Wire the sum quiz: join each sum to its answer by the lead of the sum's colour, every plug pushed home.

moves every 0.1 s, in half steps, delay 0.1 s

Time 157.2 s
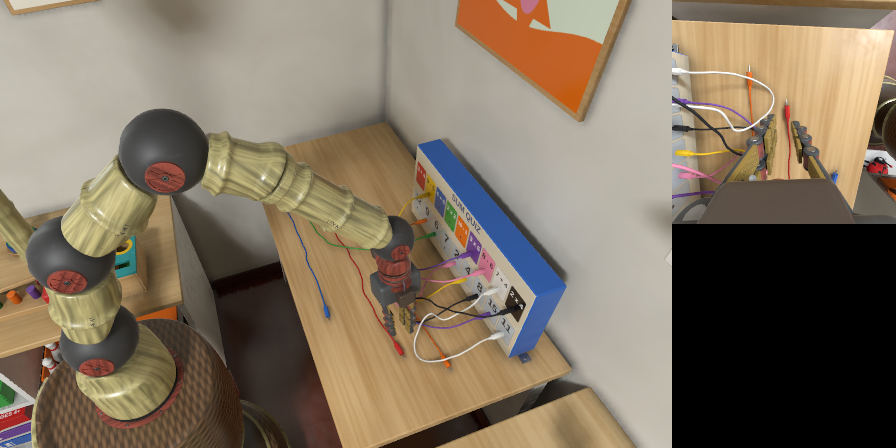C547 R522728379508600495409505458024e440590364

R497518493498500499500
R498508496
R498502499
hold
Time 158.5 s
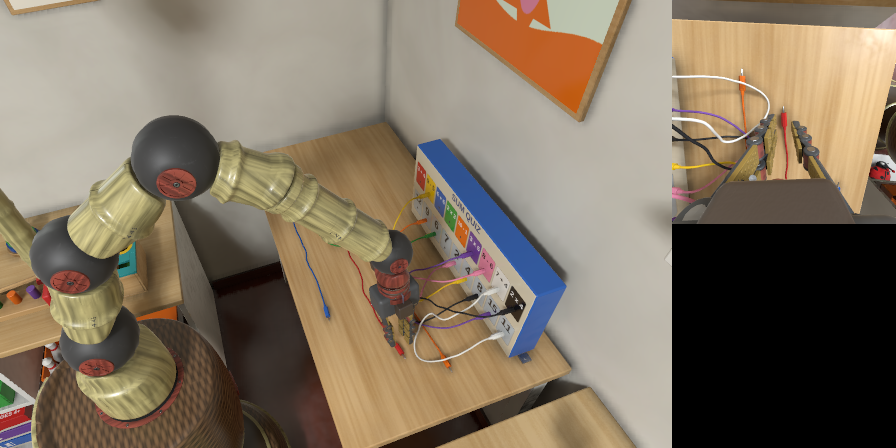C547 R522734378508599494409505458024e442592364

R488538526
R492552521500498500500
R499548509501498498500
R498530499
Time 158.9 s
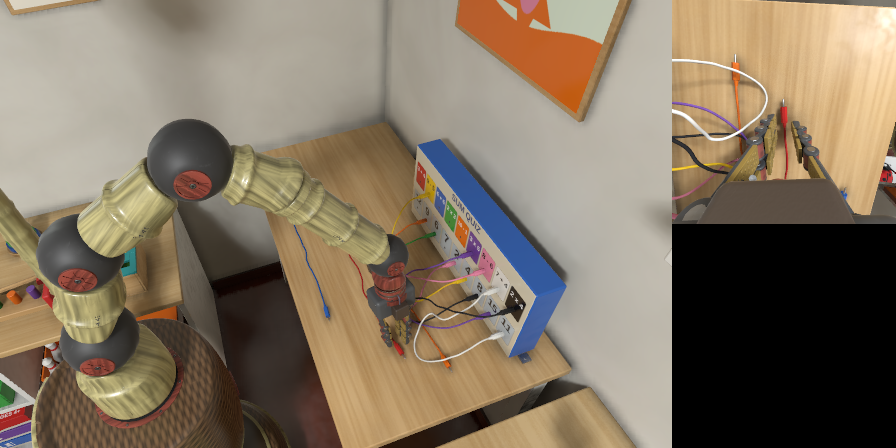C547 R521743382508599494410505457024e445595367

R499512497501500498476
R498502499
R498502499
hold
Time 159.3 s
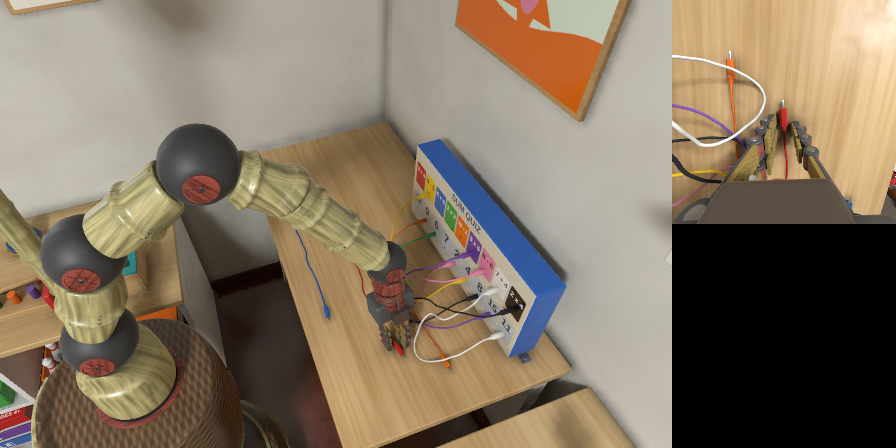C547 R521746381509599494410506457023e447597367

R500502500
hold
hold
R500500500
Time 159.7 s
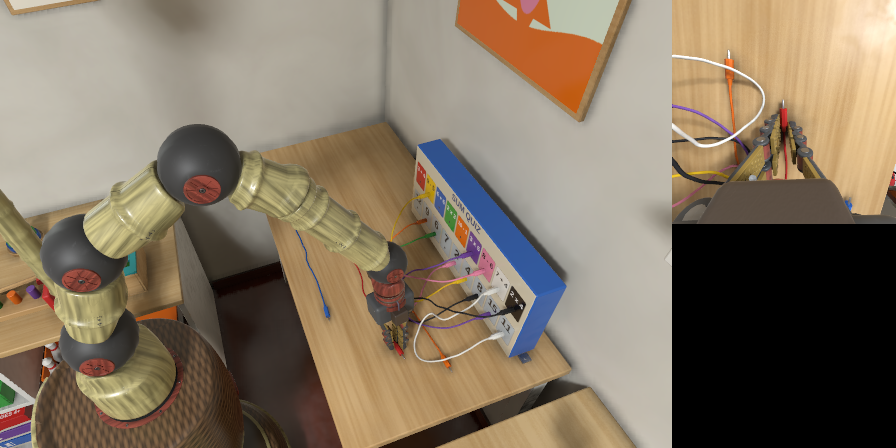C547 R521746381509599494410505457011e448598367

R498496499
R492474502500496500500
R480446509500488500500
R472422529500470500500
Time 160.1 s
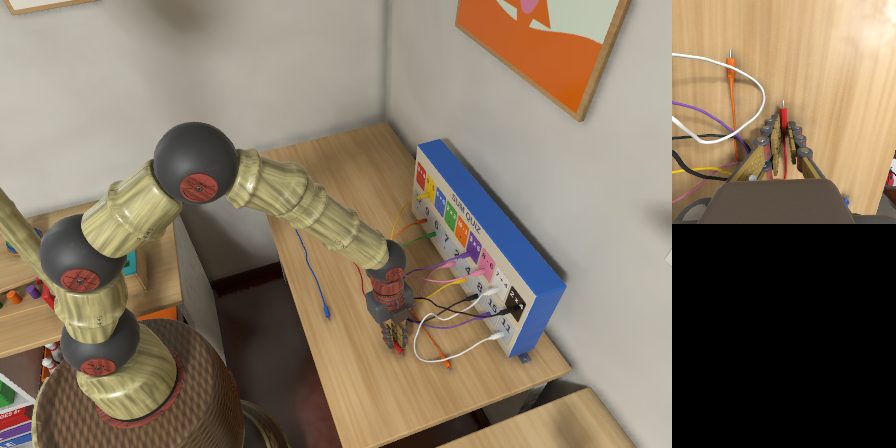C547 R520743382509599495411506455011e446597367

R465418551499454502500
R470428566498444503500
R476442570498440503500
R486452570498440503500
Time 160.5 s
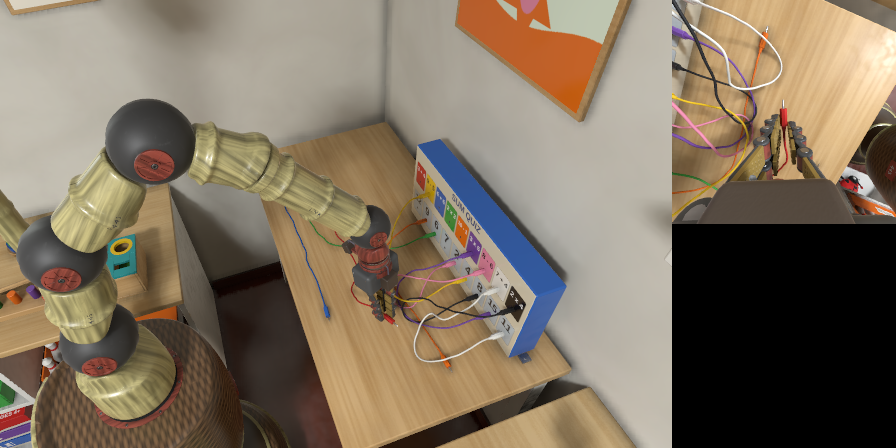C547 R514727393510599497431504427011e435588368

R493458571498442503500
R501462572499442502500
R508468574499440502500
R519476574499440502500
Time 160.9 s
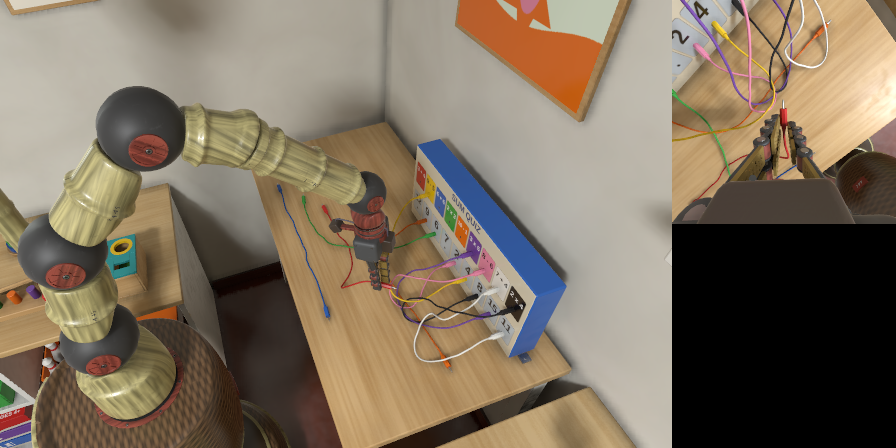C547 R513719408509600499469502405011e431586372

R531482574497442501500
R544494576498442499500
R557504574500444500500
R573524568500454500500
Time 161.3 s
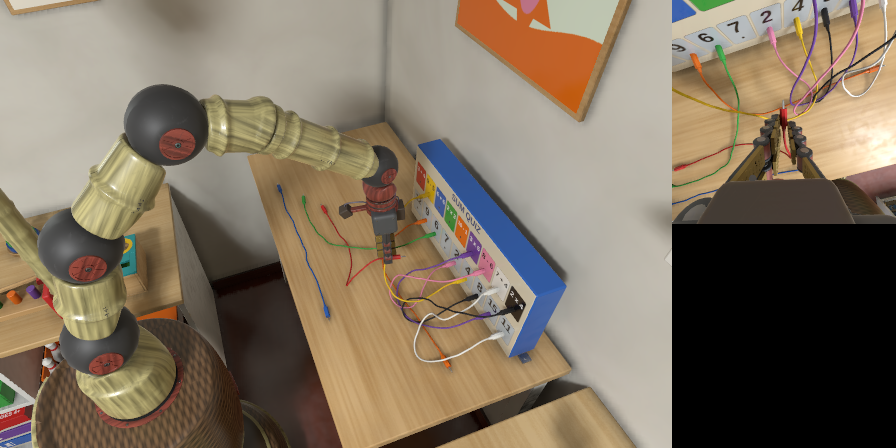C547 R521717425509600501512500401011e436589379

R586542559501468498500
R584556544501484498500
R575558531
R555550518
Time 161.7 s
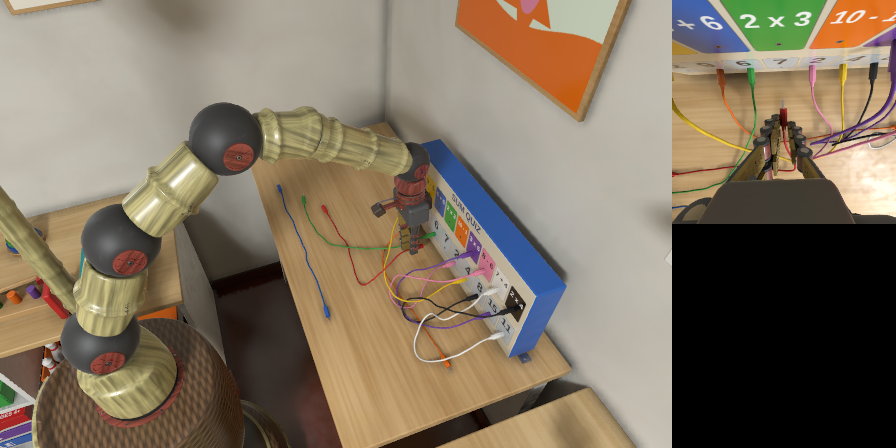C547 R538727437507600502532499405011e451603389

R537538509
R526522504
R518508502
R510502499
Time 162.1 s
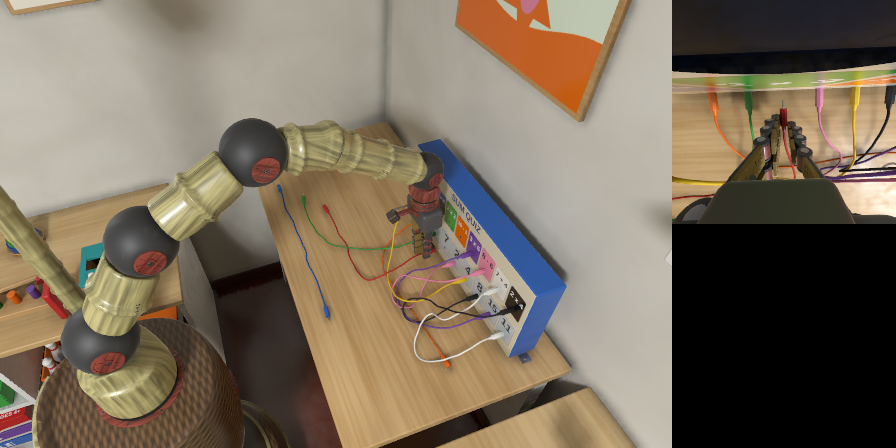C547 R546735440508600502532500405011e459613393

R506498499501500498500
hold
hold
hold
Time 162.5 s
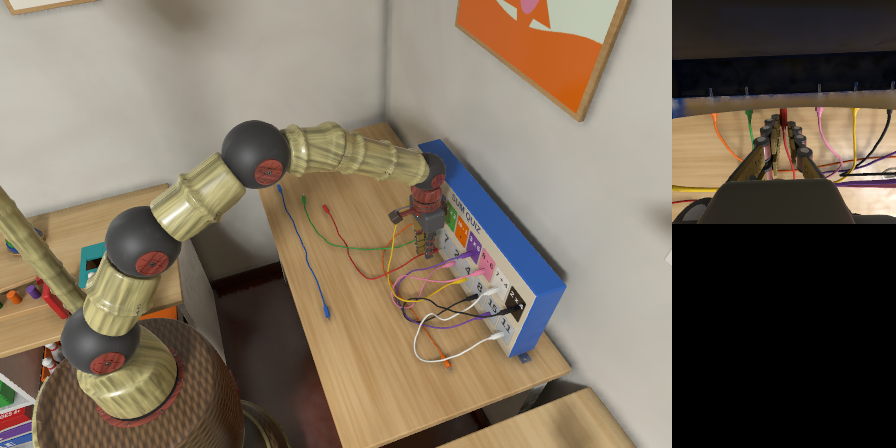C547 R547735440509600503532500405011e460614393

hold
hold
R499498494
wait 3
R504494500500498500500
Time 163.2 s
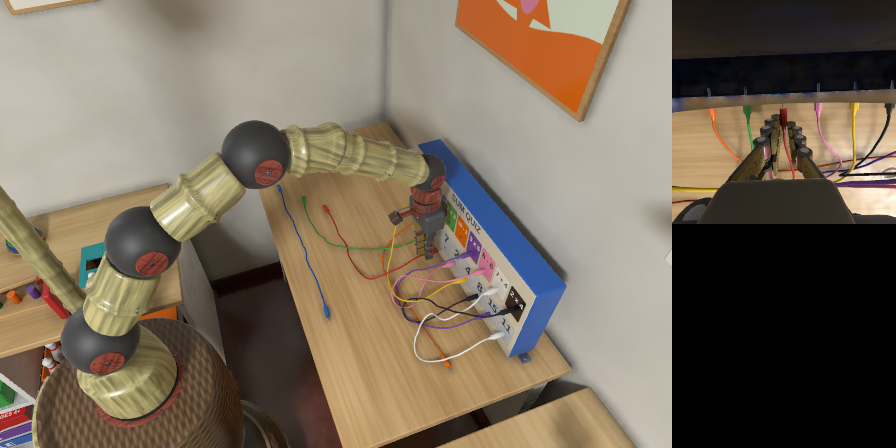C547 R547736440509600503532500405011e460614393

R511494502501498498500
R511494502501498498500
R509496501
R511494502
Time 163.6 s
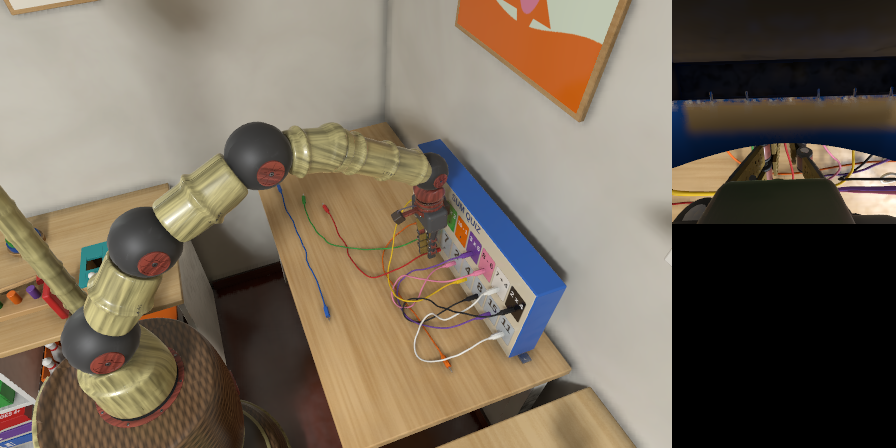C547 R549735441509600503533500406011e461615393

R511496502
R509494501
hold
hold
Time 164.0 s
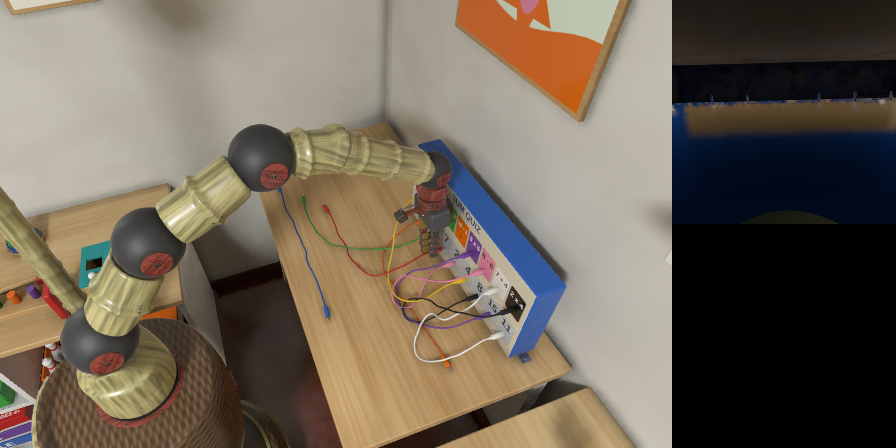C547 R550735441508600503533500406011e462617394

R504494500502500494500
R503492499503500492500
R503492499503500492500
R504490500
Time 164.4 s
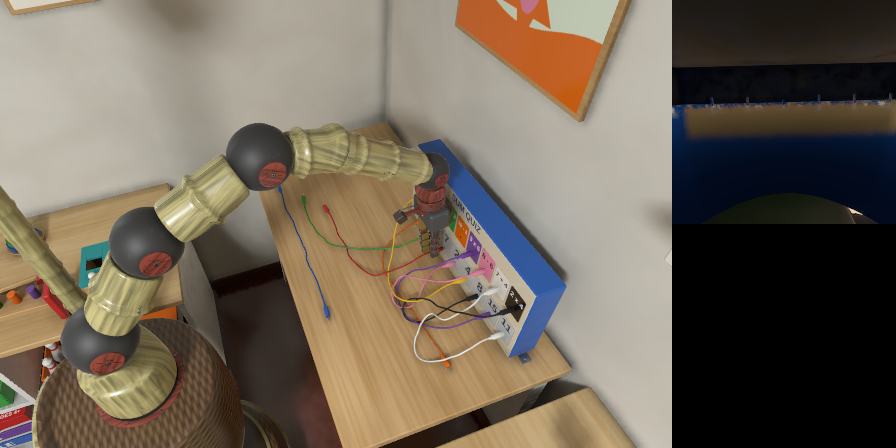C547 R551736441511599503533500406011e462616393

R509490501
R512490503502500497500
R515490502503500495500
R517490504
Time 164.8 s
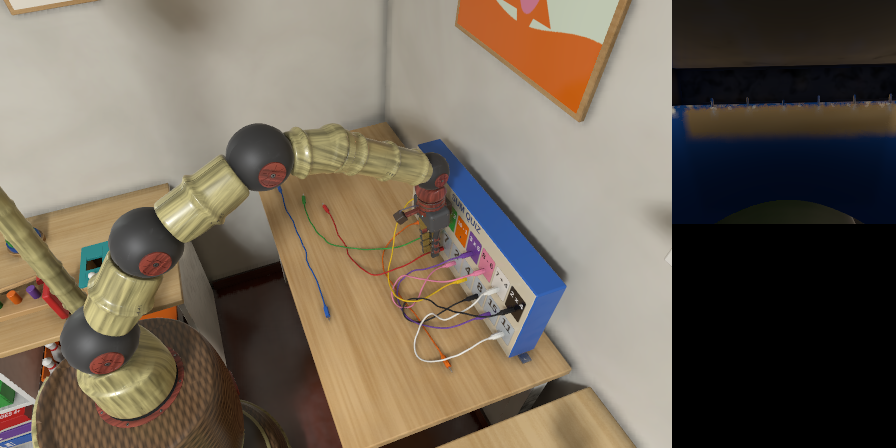C547 R551736441511599503533499406011e462616394

R518490505
R518490505
hold
hold
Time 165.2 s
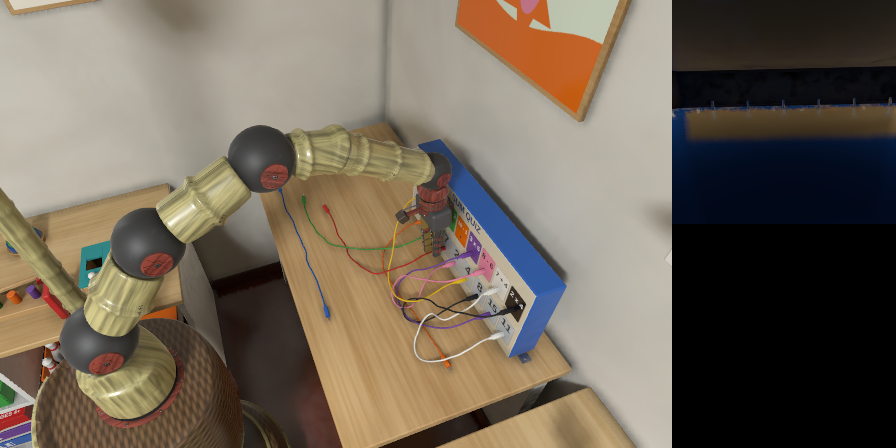C547 R552736442511599504533500406011e463617394

R504494500502500497500
R499496497500500500513
R498498496
hold
R498498496
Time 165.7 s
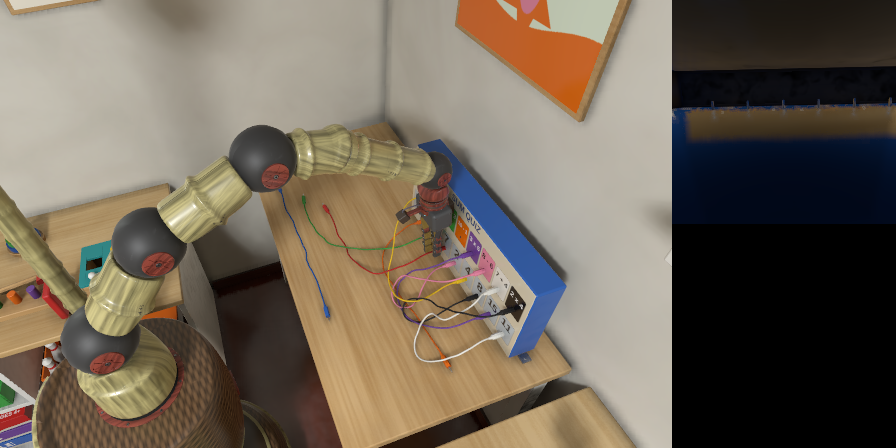C547 R552735442511599504533500406011e463617394

hold
hold
hold
hold
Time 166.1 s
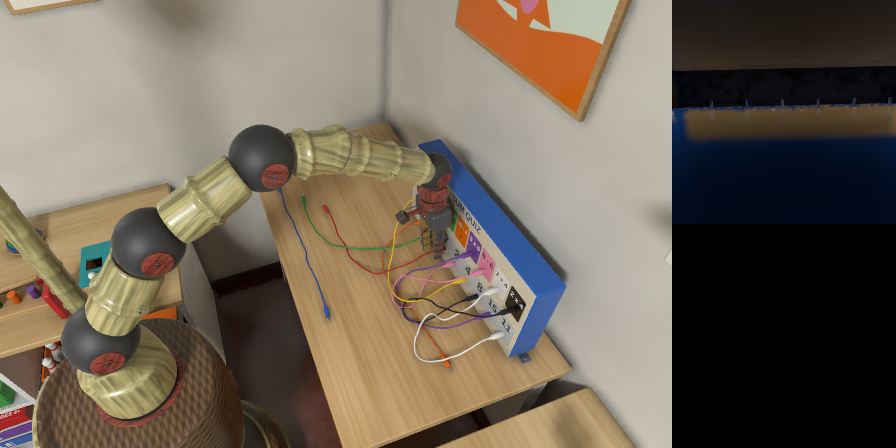C547 R552736442511599504533500406024e462617394

R497492498
R485470493
R473440487
R464408475500502500500
R460392458500506500500
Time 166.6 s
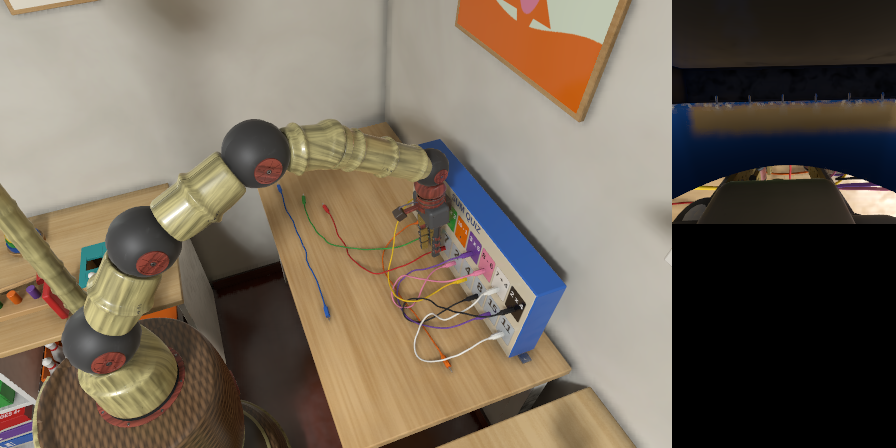C547 R550730441512599504533500406024e459612392

R462392438501522503500
R464404422500538504500
R470426410498552506500
R477446402498558506500
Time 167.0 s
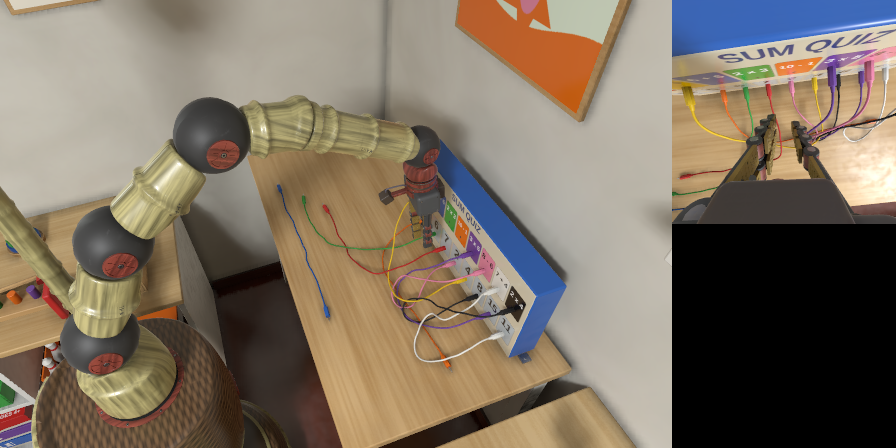C547 R541708429512599502519500402024e447596383

R484466402500560504500
R490478404500562504500
R498490404501562506500
R504498405501562506500
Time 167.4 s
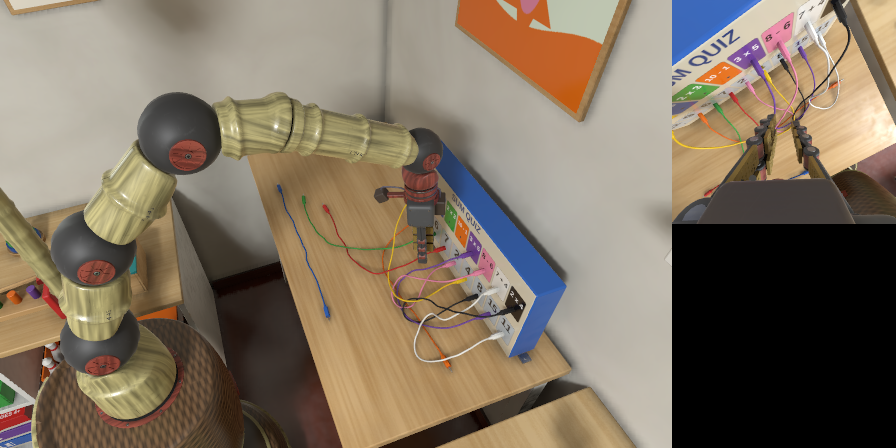C547 R538700409509600498475500403024e441590374

R506506404500562504500
R511512405501560503500
R516522404502560501500
R525532402503560502500
